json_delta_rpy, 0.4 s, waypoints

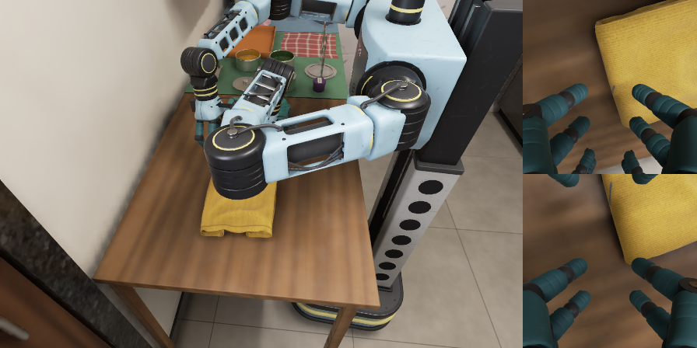R 463 74 80, -13 18 -97, 20 97 16, 40, tips 18 -28 131, 19 28 131, -19 28 131, -19 -28 131. L 351 93 81, 24 10 -97, 17 98 14, 40, tips 18 28 131, 19 -28 131, -19 -28 131, -19 28 131. Base. Camera 204 712 658, 14 -68 -72, -98 -19 -2

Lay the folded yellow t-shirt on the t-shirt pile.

{"right": {"position": {"x": -25.1, "y": 14.8, "z": -14.2}, "rotation": {"roll": 12.2, "pitch": -5.7, "yaw": 15.1}, "thumb": {"thumb_x": 0.0, "thumb_y": -0.1, "thumb_z": 0.0}, "index": {"index_x": 0.0, "index_y": 0.1, "index_z": -0.1}, "middle": {"middle_x": 0.0, "middle_y": -0.2, "middle_z": -0.1}, "ring": {"ring_x": 0.0, "ring_y": -0.3, "ring_z": -0.1}}, "left": {"position": {"x": -34.2, "y": -17.3, "z": -14.5}, "rotation": {"roll": 13.9, "pitch": -0.5, "yaw": 18.3}, "thumb": {"thumb_x": 0.0, "thumb_y": 0.2, "thumb_z": 0.0}, "index": {"index_x": 0.0, "index_y": -0.1, "index_z": -0.1}, "middle": {"middle_x": 0.0, "middle_y": -0.1, "middle_z": -0.1}, "ring": {"ring_x": 0.0, "ring_y": 0.1, "ring_z": -0.1}}, "base": {"forward": -0.1, "left": -0.1, "turn_left": 0.0}}
